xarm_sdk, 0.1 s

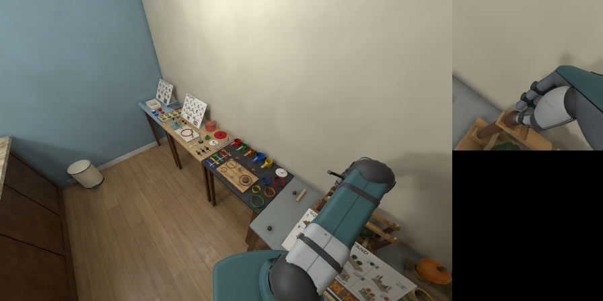R 496 -547 256, 1 1 -100, 60 -80 0, 0, tips 15 40 125, 24 57 125, 6 53 126. Base. Camera 23 166 1033, 73 -6 -68, -8 -100 0
arm.set_servo_cartesian([496.0, -546.9, 256.3, -179.8, -0.6, 36.5])
arm.set_gripper_position(0)
arm.move_thumb(15.2, 40.3, 124.8)
arm.move_index(24.0, 56.8, 125.3)
arm.move_middle(6.5, 53.3, 125.5)
base.move(0.0, 0.0, 0.0)

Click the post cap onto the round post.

arm.set_servo_cartesian([495.5, -546.9, 255.2, -179.8, -0.6, 36.5])
arm.move_thumb(14.6, 42.4, 124.7)
arm.move_index(24.0, 51.8, 125.2)
arm.move_middle(6.4, 51.3, 125.4)
base.move(0.1, 0.0, 0.0)
